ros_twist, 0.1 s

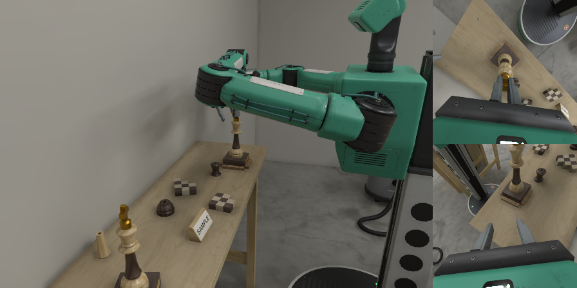R 636 -215 146, -53 47 -70, 67 74 0, 50. L 536 -45 221, 0 0 -100, -65 76 0, 11. Camera 105 1088 553, 39 -85 -36, -91 -41 -2

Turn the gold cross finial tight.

right_twist: {linear: {x: 0.000, y: 0.000, z: 0.000}, angular: {x: 0.00, y: 0.00, z: 0.00}}
right_gripper: {position: 0.050}
left_twist: {linear: {x: 0.000, y: 0.000, z: 0.000}, angular: {x: 0.00, y: 0.00, z: 0.00}}
left_gripper: {position: 0.042}
